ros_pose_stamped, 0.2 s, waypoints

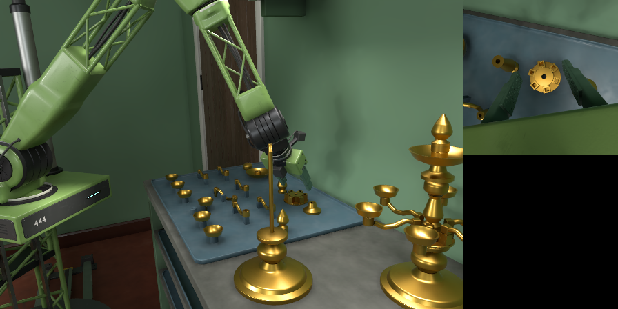R 810 279 816, 18 59 -79, 96 -29 0, 73. Base. Camera 1014 -697 1170, -37 89 -25, 93 37 -5
pose: {position: {x: 0.8103, y: 0.2793, z: 0.8157}, orientation: {x: -0.761, y: -0.562, z: -0.260, w: 0.194}}
gripper: {position: 0.0730}
base: {forward: 0.0000, left: 0.0000, turn_left: 0.000}

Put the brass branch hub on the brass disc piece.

pose: {position: {x: 0.8116, y: 0.2805, z: 0.8107}, orientation: {x: -0.762, y: -0.560, z: -0.262, w: 0.194}}
base: {forward: 0.0000, left: 0.0001, turn_left: 0.000}
